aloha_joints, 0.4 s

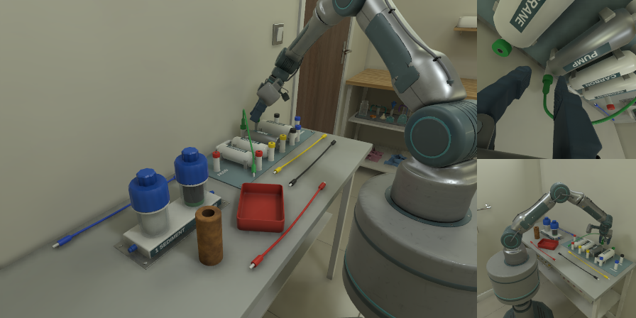R joints 9 45 85 39 48 -90, 707 6 107, 21 44 -87, -83 56 8, 44. Torso joints 149. Base. Camera -206 664 508, 75 -48 -46, -54 -84 0
[0.162, 0.784, 1.477, 0.675, 0.840, -1.570, 0.49, 0.149, 0.000, 0.000, 0.000]

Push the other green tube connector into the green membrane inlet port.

[0.068, 0.620, 1.724, 0.523, 0.631, -1.142, 0.54, 0.149, 0.000, 0.000, 0.000]
